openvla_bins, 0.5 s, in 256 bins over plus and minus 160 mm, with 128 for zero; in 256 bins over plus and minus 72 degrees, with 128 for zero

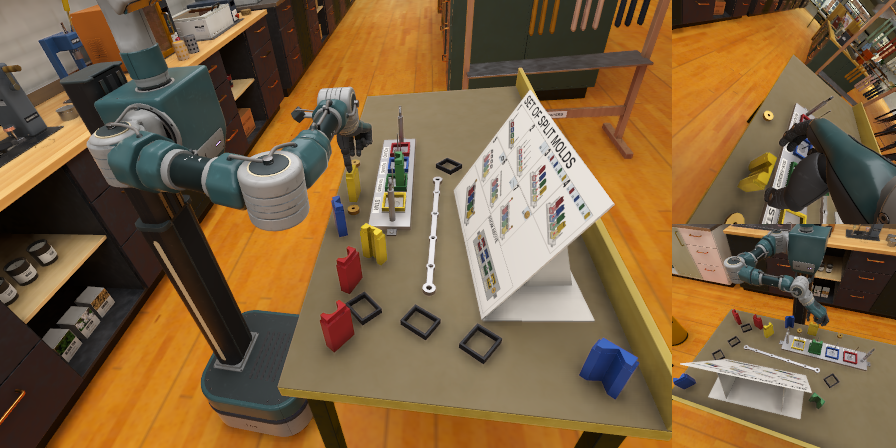R 43 -171 1020, 16 76 63, 24 -64 73, 62, tips 15 8 124, 24 85 126, 6 85 126, -10 40 66, -21 39 60. Base. Camera 1481, -14 -77 -62

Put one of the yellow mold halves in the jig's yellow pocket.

126 133 132 128 128 128 165 128 128 128 128 128 128 128 128 128 128 128 128 128 128 128 128 128 128
